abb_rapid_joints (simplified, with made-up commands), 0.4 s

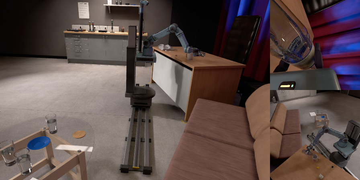R joints 31 53 12 96 107 67 -84, 742 -152 929, 93 36 -9, 11 -6 99, 59. Torso joints 473. Base. Camera 33 -2514 1290, -5 92 -38, 100 7 3
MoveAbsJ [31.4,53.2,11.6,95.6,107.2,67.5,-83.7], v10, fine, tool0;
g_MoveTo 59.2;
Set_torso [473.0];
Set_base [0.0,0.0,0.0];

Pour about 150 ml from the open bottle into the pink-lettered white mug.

MoveAbsJ [31.2,52.8,11.5,96.0,107.5,67.9,-85.5], v20, fine, tool0;
g_MoveTo 56.0;
